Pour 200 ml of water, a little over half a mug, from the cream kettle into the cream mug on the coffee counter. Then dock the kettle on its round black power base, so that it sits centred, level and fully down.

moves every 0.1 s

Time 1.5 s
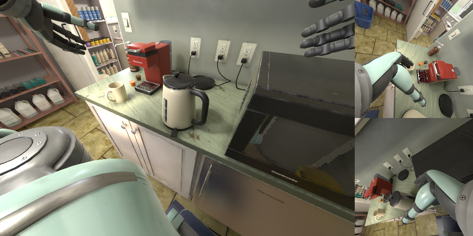C543 R543501303427548548567538564096t515488623i521606624m504606625r487607622e617518233 L431515361563549560578458453096t515512623i521394624m504394625r487393622e367529274

R499500499 L499500499
L502500498501502501500t500497501i500503501m500504500r500504500
L508501498501506502500t500493501i500507501m500507500r500507500
L514502497502510504500t500490501i500510501m500510500r500510500
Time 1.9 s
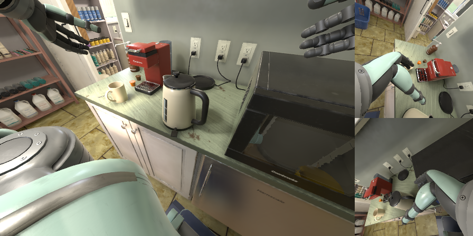C543 R543501303426548548567538564096t515488623i521606624m504606625r487607622e617519233 L433516360564549558577459450096t515509624i521398625m504398625r488397622e367529275

L518503497502513506500t500489500i500510500m500510500r500510500
L521503496503515506500t500490500i500510500m500511500r500511500
L524504496503516507500t500490500i500510500m500511500r500510500
L525504495503517507500i500510500m500511500r500510500
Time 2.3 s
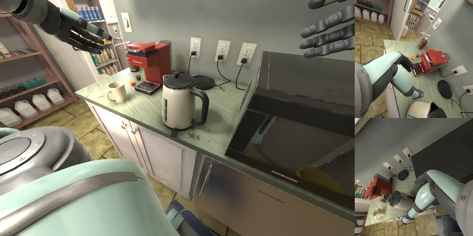C543 R543501303426548548567538564096t515488623i521606624m504606625r487607622e617519233 L444518359571555544566469431065t515494624i521414626m504413625r488413622e367530278

L525505495502517508500t500494500i500504500m500505500r500505500
L524504496503517507500t500496500i500504500m500505500r500505500
L524504496503517507500t500496500
L524504495503517508500t500496500i500503500m500502500
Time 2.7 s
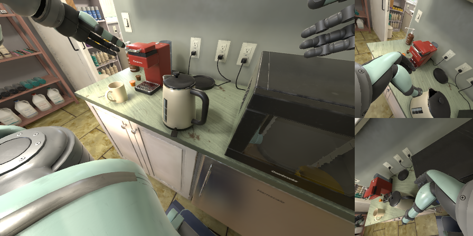C543 R543501303426548548567538564096t515488623i521606624m504606625r487607622e617519233 L455520356574561528550479416054t515488624i521419626m504420625r488419622e368530284

L524505495503517508500t501483498i500510499m500505499
R499499498 L524505495503517508500t500499500i500501500m500501500e511499537
L524505495503517508500i500498500m500499500
L524505495504516508500
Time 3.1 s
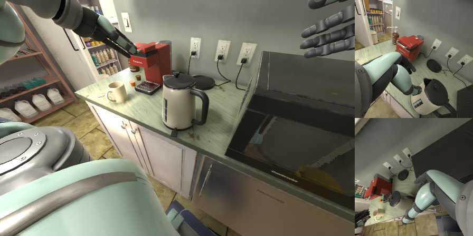C543 R543501303426548548567538564096t515488623i521606624m504606625r487607622e617519233 L465523354572568514532487406047t515484624i521422625m504421625r488419622e371530293

L524505495504516508500i500498500
L525506495504516509500
L525506495504516509500
L525506494504515510500
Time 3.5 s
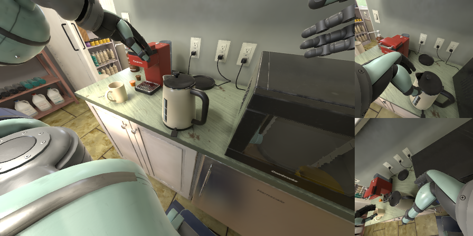C543 R543501303426548548567538564096t515488623i521606624m504606625r487607622e617519233 L477526352563578501507496400052t515486624i521420625m504420625r488419622e375529305

L525506494504515510500
L526507494504515510500
L526507494505515510500
L526507494505515510500
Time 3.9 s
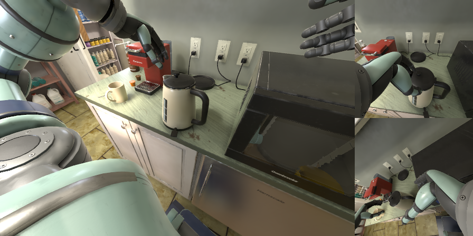C543 R543501303426548548567538564096t515488623i521606624m504606625r487607622e617519233 L488530349549587494485502401052t515486624i521420625m504420625r488419622e385531320

L527508494505515511500
L527508494505514511500
L527509495505513511500
L527509495505513512500
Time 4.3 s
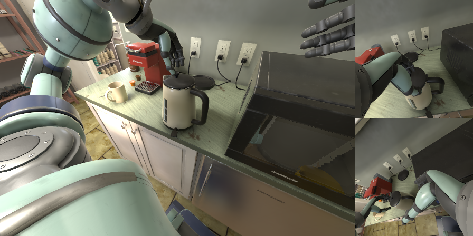C543 R543501303426548548567538564096t515488623i521606624m504606625r487607622e617519233 L499534347533594492465505407052t515486624i521420625m504420625r488419622e401534336

L527509495505513512500e549504529
L527509496505513512500
L527509496505513512500
L525508497505512512500
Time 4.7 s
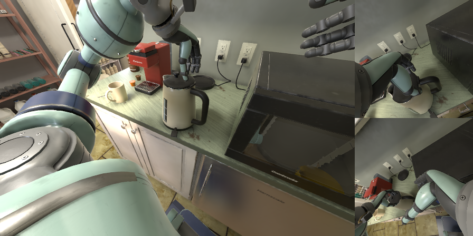C543 R543501303426548548567538564096t515488623i521606624m504606625r487607622e617518233 L510538346514599495447503415052t515486624i521420625m504420625r488419622e419535346

L523507497505511511500e539497513
L519506497504509509500e531496509
L514504497503506507500e524494506
L508502498502504504500
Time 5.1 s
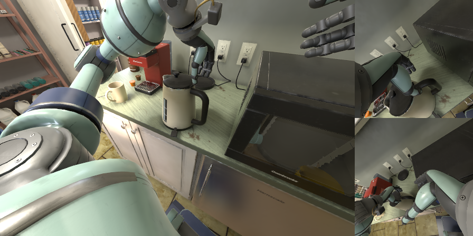C543 R543501303426548548567538564096t515488623i521606624m504606625r487607622e617519233 L517541346500600500437500422052t515486624i521420625m504420625r488419622e431532349

hold
hold
L499499499
L499499498500500500500
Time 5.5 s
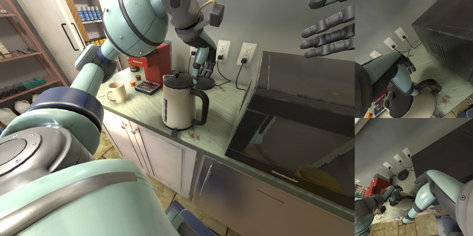C543 R543501303426548548567538564096t515488623i521606624m504606625r487607622e617519233 L517541346500600500436500423052t515486624i521420625m504420625r488419622e432532350

hold
L500501498
L500510497
L500520495500501500500
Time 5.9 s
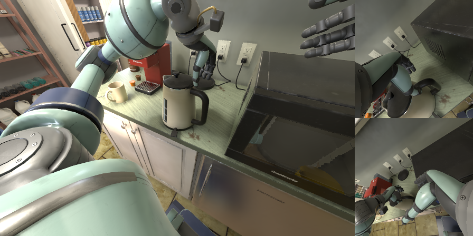C543 R543501303426548548567538564096t515488623i521606624m504606625r487607622e617519233 L518543346500600500436500423052t515486624i521420625m504420625r488419622e431532350

L500526495
L500526496500501500500
L500522498
L500516499
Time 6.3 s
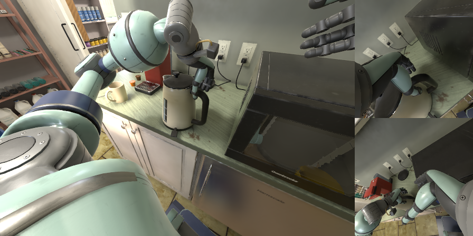C543 R543501303426548548567538564096t515488623i521606624m504606625r487607622e617519233 L518554345499600500435500424052t515486624i521420625m504420625r488419622e429537349

L499508499
L499502498
hold
hold
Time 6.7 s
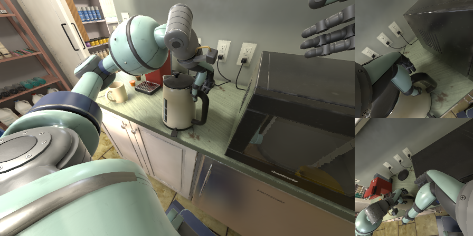C543 R543501303426548548567538564096t515488623i521606624m504606625r487607622e617519233 L518556345500600500435500424052t515486624i521420625m504420625r488419622e428539349

hold
hold
L499498498
hold
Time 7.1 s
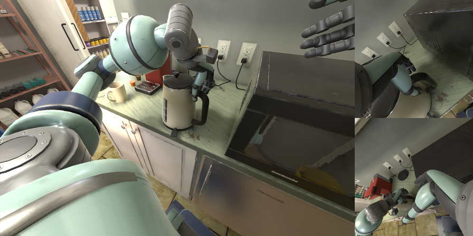C543 R543501303426548548567538564096t515488623i521606624m504606625r487607622e617519233 L518556345499600500435499424052t515486624i521420625m504420625r488419622e428539349

L499498498
hold
hold
Lt500499500
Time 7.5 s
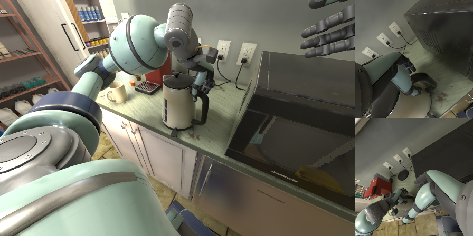C543 R543501303426548548567538564096t515488623i521606624m504606625r487607622e617519233 L518556345500600500435500424052t515486624i521420625m504420625r488419622e428538349

Lt500496500i500504500m500504500r500504500
Lt500495500i500505500m500505500r500505500
Lt500495500i500505500m500505500r500505500
Lt500496500i500505500m500505500r500505500
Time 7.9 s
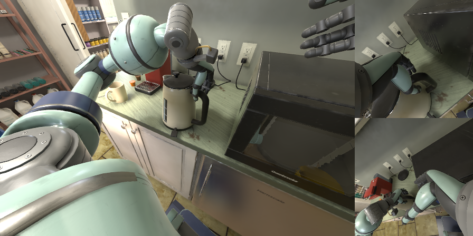C543 R543501303426548548567538564096t515488623i521606624m504606625r487607622e617519233 L518556345500600500435500424041t515481624i521425625m504425625r488424622e428538349

Lt500496500i500505500m500505500r500505500
Lt500496500i500505500m500505500r500505500
Lt500496500i500505500m500505500r500505500
Lt500496500i500505500m500505500r500505500
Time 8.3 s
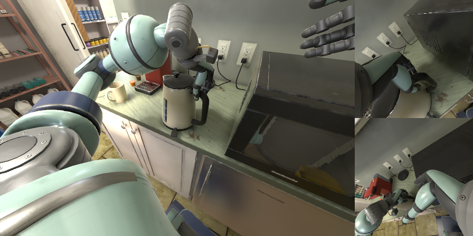C543 R543501303426548548567538564096t515488623i521606624m504606625r487607622e617519233 L518556345500600500435500424030t515477624i521432625m504432625r488431622e428538349

Lt500496500i500505500m500505500r500505500
Lt500495500i500505500m500505500r500505500
Lt500495500i500505500m500505500r500505500
Lt499495500i500501500m500499500r500501500
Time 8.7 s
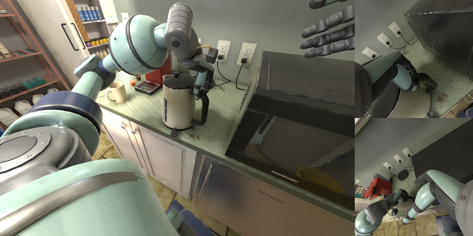C543 R543501303426548548567538564096t515488623i521606624m504606625r487607622e617519233 L518556345500600500435500424021t515472625i521436626m504436626r488436622e428538349

Lt500498499i500502499m500501499r500501500
Lt502481494i500511496m500505498r500503499
Lt504466485i499520492m500511496r500506498
Lt505459479i499525489m500513494r501508497
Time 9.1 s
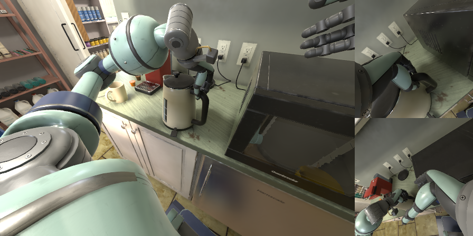C543 R543501303426548548567538564096t515488623i521606624m504606625r487607622e617519233 L518556344499600500435499424017t515470624i521438625m504437625r487436622e428539349

hold
Li498525490m501513495
Lm501512495r500506498
Li499525489
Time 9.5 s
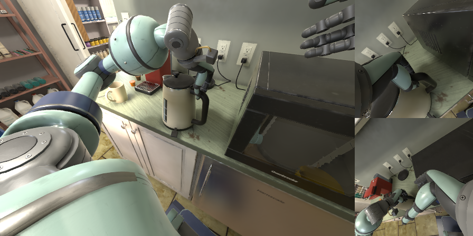C543 R543501303426548548567538564096t515488623i521606624m504606625r487607622e617519233 L518556344500600500435500424016t515469624i515438625m504437625r488436621e428539349

hold
L496498496500502499500
L494498492500505499500
L491498489500508500500
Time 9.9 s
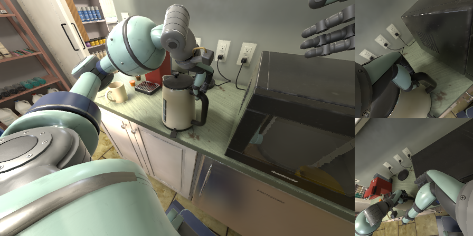C543 R543501303426548548567538564096t515488623i521606624m504606625r487607622e617518233 L517556343500600500431500428016t515468624i515438625m504437625r487436621e426539348

L489498486500512500500
L487498485500515500500
L485499483500517500500i504526488m501513495
L482499483500518500500
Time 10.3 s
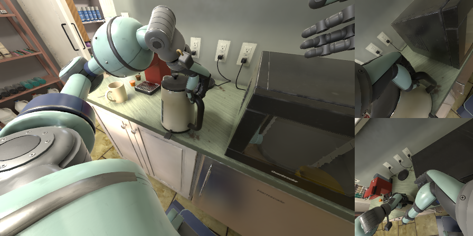C543 R543501303426548548567538564096t515488623i521606624m504606625r487607622e617519233 L513556338500600500418500443016t517468623i518437625m504437625r487437621e418539345

L480499484500519500500
L479499485500519500500t501462481i498526489
L478499487499519500500
L477498489499519500500
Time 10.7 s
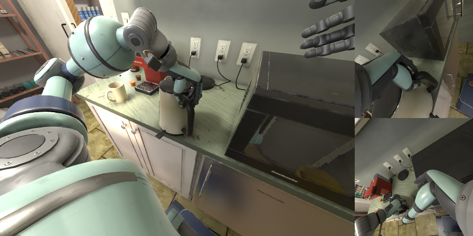C543 R543501303426548548567538564096t515488623i521606624m504606625r487607622e617519233 L504556331499600500405499470016t521469624i527438626m505439625r488438621e406538339

L477499491500519500500t498461480i493524489m500511495
L476499492500520499500
L476498494499521499500
L475498496500520500500t495460479i490522490
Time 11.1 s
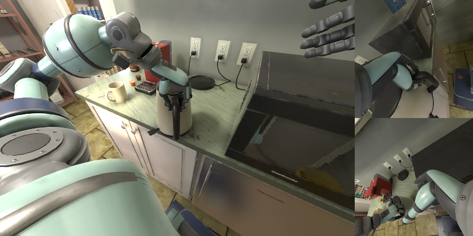C543 R543501303426548548567538564096t515488623i521606624m504606625r487607622e617519233 L495556329500600500400500498016t522470624i529439625m505439625r488438621e394535330

L475498499500520500500
L476498501500520500500i493524489
L477499503500520500500
L476499505500520500500t498463481i500526488m501512494
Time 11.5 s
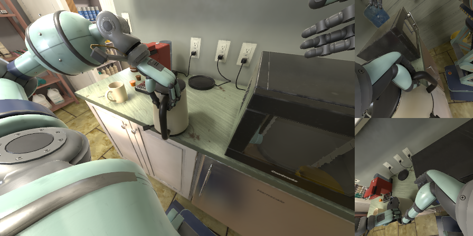C543 R543501303426548548567538564096t515488623i521606624m504606625r487607622e617519233 L486556329500600500403500526015t518468623i519437625m504438625r487438621e386532321

L476499507500519500500
L477498508500519500500
L479498508500520500500
L480498510500520500500
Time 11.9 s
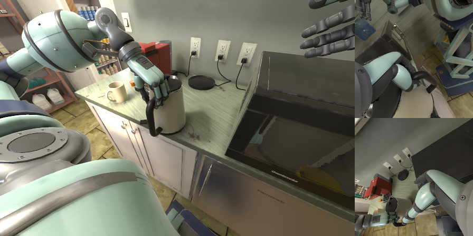C543 R543501303426548548567538564096t515488623i521606624m504606625r487607622e617519233 L477556333500600500414500551015t519468623i521437625m504439625r487439621e384531318

L480498511500520501500
L481498513500520501500t496463481r501504499
L483498514500520500500
L485499515500520500500
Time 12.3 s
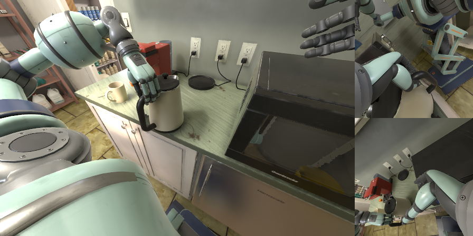C543 R543501303426548548567538564096t515488623i521606624m504606625r487607622e617519233 L470556339500600499432501573015t519468623i521437625m504439624r488439621e386532321

L486499516501520500500
L488498517501520501500
L490499519500520501500t494463481m500511495
L492499517500518500500
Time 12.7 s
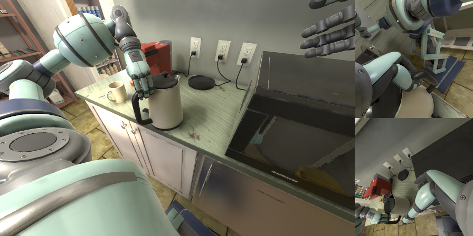C543 R543501303426548548567538564096t515488623i521606624m504606625r487607622e617519233 L465556346500600500451500587015t519468623i521437625m504439624r488440621e392536328

L495499512500514500500e525510523
L497499509501512501500e523507521
Re501508501 L497499509501511501500e522501518
Re501509501 L499499509501510500500e519495516
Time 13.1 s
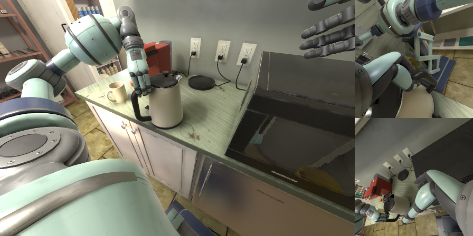C543 R543501303426548548567538564096t515488623i521606624m504606625r487607622e617518233 L463556352500600500469500595015t519468623i521437625m504439624r488440620e396536332

Re501508501 L500499509501509500500t493463481i499528488e518490514
L500499508500508500500e517485511
R499499499 L500499507500508500500e517482511
L500499506501508500500e516481510
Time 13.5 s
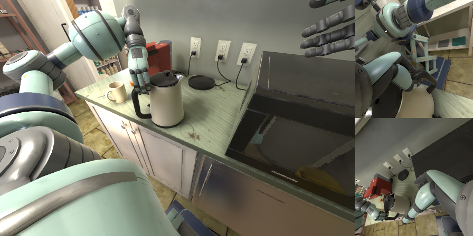C543 R543500303426548548567538564096t515488623i521606624m504606625r487607622e617518233 L463556356500600499479501598015t519467623i521437626m504439624r488440620e399531333

L500499507501508500500t491463481e517478510
L500499510501510501500e520474511
L500499514501512501500e523469511
L501499513501512500500e525468511
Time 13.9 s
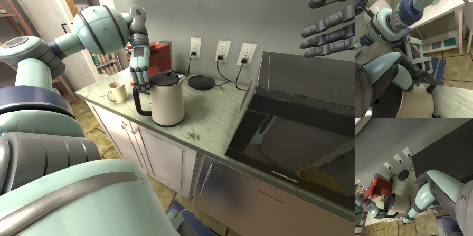C543 R543501303426548548567538564096t515488623i521606624m504606625r487607622e617518233 L463556361500600499493501600015t519467623i521437626m504439624r488440620e402524335

L502498511501511500500e524471509
L501498506e520481508
Le516488507
L499498498501502500500
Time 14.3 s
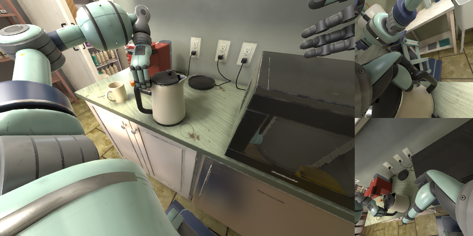C543 R543501303426548548567538564096t515488623i521606624m504606625r487607622e617519232 L463556363500600500500500600015t518468623i521437626m504439624r488440621e405518335

hold
hold
Lt495468486i499522491m501509496r500502500
Lt496487496i500509497m500503498r500501500
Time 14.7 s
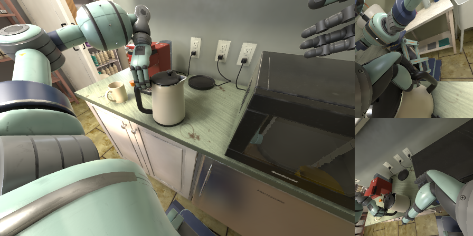C543 R543501303426548548567538564096t515488623i521606624m504606625r487607622e617518232 L463556363501600500500500600015t518469624i521438625m504439624r488440621e405518335

Lt499500500i500499500m500499500r500500499
Lt499500500r500499500
L500499497t499500499i500499500m500499500
Li500499500m500499500r500498500
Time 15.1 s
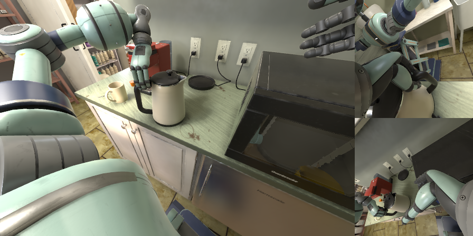C543 R543501303426548548567538564096t515488623i521606624m504606625r487607622e617519233 L464556363500600500501500600020t519472624i521436626m504438625r488439621e405518335

Lt499501499i500497500m500497500r500497500
Lt498505500i500494500m500494500r500493500
Lt496509500i500492499m500490500r500490501
Lt497511501i500491500m500489501r500488501
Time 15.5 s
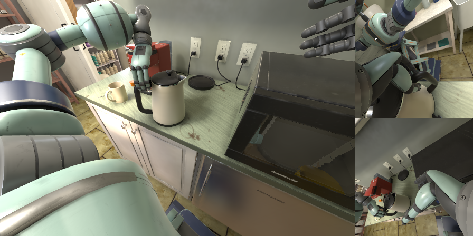C543 R543501303426548548567538564096t515488623i521606624m504606625r487607622e617519233 L464556363500600500501500600034t516478624i521429625m504430625r488430621e405517335

Lt498510501i500490500m500488501r500488500
Lt499510500i500489500m500489500r500488500
Lt500509500i500491500m500491500r500490500
Lt500506500
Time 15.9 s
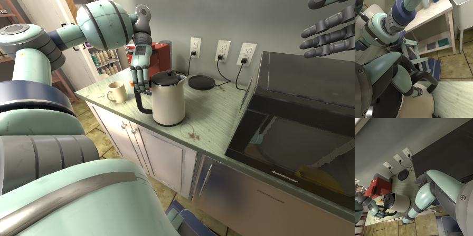C543 R543501303426548548567538564096t515488623i521606624m504606625r487607622e617519233 L464556363500600500501500600057t515489624i521417625m504417625r488416622e405517335

hold
hold
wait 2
L499497498
L499485498e515480503
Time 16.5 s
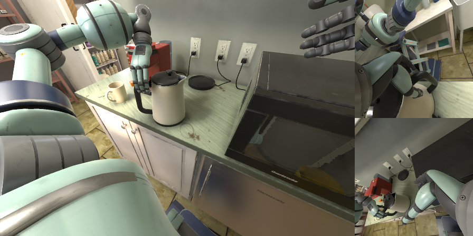C543 R543501303426548548567538564096t515488623i521606624m504606625r487607622e617519233 L464555363500600500501500600062t515492624i521415625m504415625r488414622e405517335

L499472498500498499500e517467500
L501468499499493495500e512477500
L503473500498488491500e506497503
L502484501497484489500e500512504
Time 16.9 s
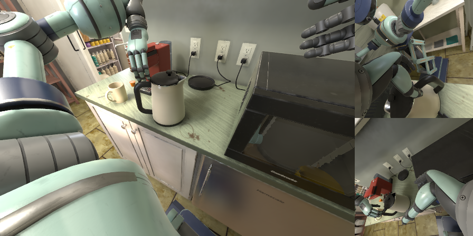C543 R543501303426548548567538564096t515488623i521606624m504606625r487607622e617519233 L465544364509600499489502599062t515492624i521415625m504415625r488414622e404512334

L500492503496482488500e498516504
L498495505495481488500e496516502
L496496505494481489500
L494496505493482490500
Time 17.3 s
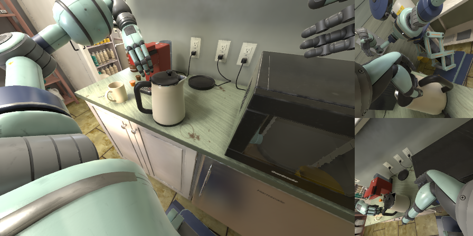C543 R543501303426548548567538564096t515488623i521606624m504606625r487607622e617518233 L466542366524597497466511593062t515492624i521415625m504415625r488414622e398521332

L492497505492481491500
L490499505490481493500
L488500505489482494500
L487501505488482495500
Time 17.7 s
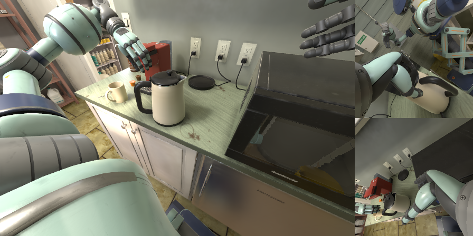C543 R543501303426548548567538564096t515488623i521606624m504606625r487607622e617519233 L462541369537592491442531576062t515492624i521415625m504415625r488414622e393529328

L486502504488482495500
L486504503487483496500
L486505502486483496500
L487505502485484496500
